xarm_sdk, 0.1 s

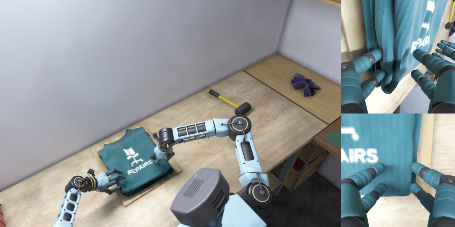R 528 -110 983, 27 4 -96, 1 -100 -4, 37, tips 19 -27 131, 19 26 131, -19 26 131, -19 -27 131. L 552 116 967, 4 -79 -61, 4 -61 79, 43, tips 18 30 132, 19 -30 131, -19 -30 131, -19 29 131. Base. Camera -151 232 2049, 61 -37 -71, -56 -83 -5
right.set_servo_cartesian([528.3, -110.4, 983.3, -177.7, -15.4, -0.1])
right.set_gripper_position(280)
right.move_thumb(18.6, -26.8, 131.2)
right.move_index(18.6, 26.3, 131.2)
right.move_middle(-18.6, 26.3, 131.1)
right.move_ring(-18.6, -26.5, 130.9)
left.set_servo_cartesian([551.9, 116.2, 967.0, 127.9, 0.5, 3.2])
left.set_gripper_position(327)
left.move_thumb(18.4, 29.6, 131.5)
left.move_index(18.6, -29.5, 131.4)
left.move_middle(-18.6, -29.8, 131.2)
left.move_ring(-18.6, 29.4, 131.5)
base.move(0.0, 0.0, 0.0)

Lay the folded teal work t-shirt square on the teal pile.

right.set_servo_cartesian([541.6, -121.3, 981.5, -174.9, -8.4, -0.1])
right.set_gripper_position(288)
right.move_thumb(18.6, -27.3, 131.2)
right.move_index(18.6, 26.9, 131.2)
right.move_middle(-18.6, 27.0, 131.1)
right.move_ring(-18.6, -27.5, 130.9)
left.set_servo_cartesian([551.9, 116.2, 966.8, 127.9, 0.5, 3.2])
left.set_gripper_position(329)
left.move_index(18.6, -28.9, 131.4)
left.move_middle(-18.6, -30.0, 131.3)
left.move_ring(-18.6, 28.9, 131.5)
